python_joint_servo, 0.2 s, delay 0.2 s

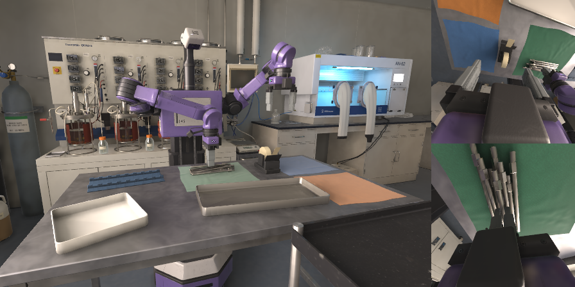R joints 106 15 70 105 -54 -85 20, 404 20 40, 0 0 -100, 100 0 0, 9. L joints 151 42 39 89 -14 -110 63, 509 292 281, 0 0 -100, 0 -100 0, 94. Torso joints 715. Base. Camera 1364 -243 330, -94 28 -20, 29 96 0
right.servo_j([1.850, 0.264, 1.224, 1.830, -0.939, -1.480, 0.345])
right.gripper.move(0.009)
left.servo_j([2.634, 0.727, 0.684, 1.549, -0.241, -1.918, 1.094])
left.gripper.move(0.094)
torso.move(0.715)
base.move(0.000, 0.000, 0.000)

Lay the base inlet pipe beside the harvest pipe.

right.servo_j([1.848, 0.264, 1.221, 1.830, -0.942, -1.477, 0.345])
right.gripper.move(0.000)
